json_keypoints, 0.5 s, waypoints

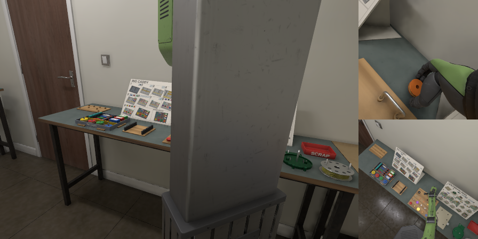R 600 -379 15, 0 0 -100, 86 -50 0, 57, tips 15 11 124, 24 83 126, 6 83 126, -10 40 66. Base. Camera -391 244 455, 86 -39 -32, -40 -92 3
{"arm": {"points": [599.8, -378.8, 135.2, 566.2, -359.1, 15.3, 632.9, -398.0, 15.1], "thumb": [15.0, 10.7, 124.3], "index": [23.9, 83.0, 125.6], "middle": [6.0, 82.9, 125.7], "ring": [-10.1, 40.1, 65.9]}, "base": [0.0, 0.0, 0.000]}

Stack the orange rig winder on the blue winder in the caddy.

{"arm": {"points": [599.7, -378.9, 134.8, 574.0, -363.8, 14.9, 624.7, -393.4, 14.7], "thumb": [15.2, 19.4, 124.3], "index": [23.9, 72.4, 125.6], "middle": [6.1, 71.9, 125.7], "ring": [-10.2, 40.6, 65.3]}}
